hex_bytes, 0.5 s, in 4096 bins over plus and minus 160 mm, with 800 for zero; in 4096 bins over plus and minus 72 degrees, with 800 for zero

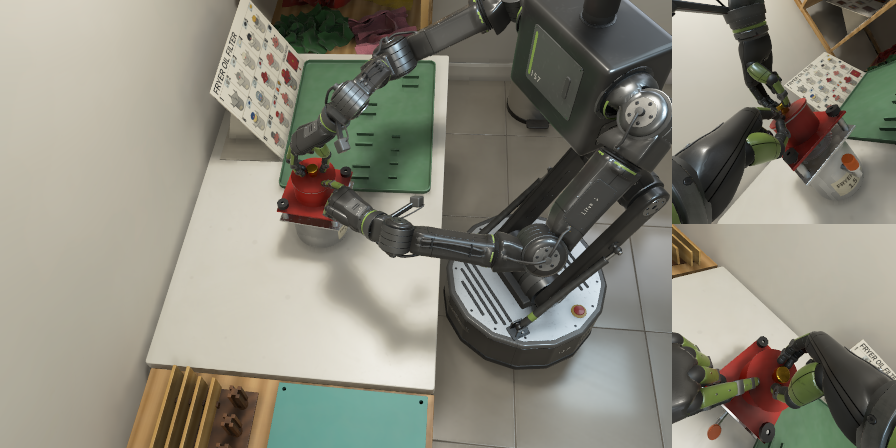R -159 1097 922, 1 100 0, -100 1 0, 32, tips 15 24 124, 23 70 125, 6 70 125, -10 40 65, -21 38 59. L -106 1150 845, -41 81 41, 57 58 -57, 0, tips 33 -78 95, 29 -110 122, 5 -40 64, -10 -38 58, -22 -37 55. Base. Camera 2087, -8 82 57, 100 9 0

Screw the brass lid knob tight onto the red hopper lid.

7E37F2802801803478AAB800800800800800800800800800800800800800800800800800801800800800FFF80080080080C7E77F2800800800800800800800800800800800800
